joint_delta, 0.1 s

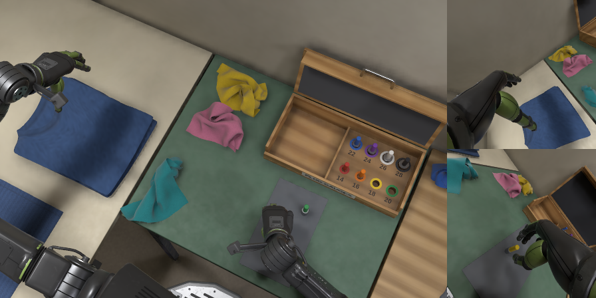R joints 43 38 -54 133 35 -90 46, 390 -83 929, 0 0 -100, 90 43 0, 31, tips 15 24 124, 24 70 125, 6 70 125, -10 40 66, -21 39 59. L joints 3 109 24 97 104 -77 15, 421 450 1225, 0 0 -100, -100 -1 0, 96, tips 15 12 123, 21 -106 124, 4 -106 125, -13 -107 122, -28 -104 102. Torso joints 432. Base. Camera 84 -174 2371, 29 19 -94, 45 -89 -4

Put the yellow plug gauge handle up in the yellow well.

R493502497498492508499499t500500500i500500500m500500500r500500500l500500500
